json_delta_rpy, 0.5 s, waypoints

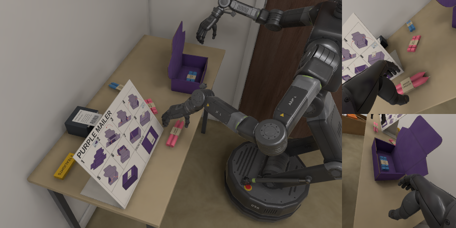R 590 -207 914, 0 0 -100, 44 90 0, 76, tips 15 1 124, 21 92 125, 4 92 125, -13 93 121, -28 94 107. L 463 424 852, 0 0 -100, -98 -20 0, 71, tips 15 -4 124, 21 -90 125, 4 -90 125, -12 -90 122, -28 -92 108. Base. Camera 92 1179 1769, 33 -62 -71, -88 -48 1

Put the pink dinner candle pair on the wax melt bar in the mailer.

{"right": {"position": {"x": -0.1, "y": 0.1, "z": 0.0}, "thumb": {"thumb_x": 0.0, "thumb_y": 0.1, "thumb_z": -0.2}, "middle": {"middle_x": -0.1, "middle_y": -0.2, "middle_z": -0.1}, "ring": {"ring_x": 0.1, "ring_y": -0.5, "ring_z": 0.8}, "little": {"little_x": 0.1, "little_y": 0.1, "little_z": 0.1}}, "left": {"position": {"x": -0.7, "y": 7.4, "z": -57.0}, "rotation": {"roll": 0.0, "pitch": 0.1, "yaw": 1.1}, "grip": 0.55, "thumb": {"thumb_x": 0.2, "thumb_y": -8.8, "thumb_z": 0.0}, "index": {"index_x": 0.0, "index_y": 10.0, "index_z": 0.0}, "middle": {"middle_x": 0.0, "middle_y": 10.2, "middle_z": 0.0}, "ring": {"ring_x": -0.5, "ring_y": 10.2, "ring_z": 0.0}, "little": {"little_x": 0.1, "little_y": 12.0, "little_z": 1.0}}}
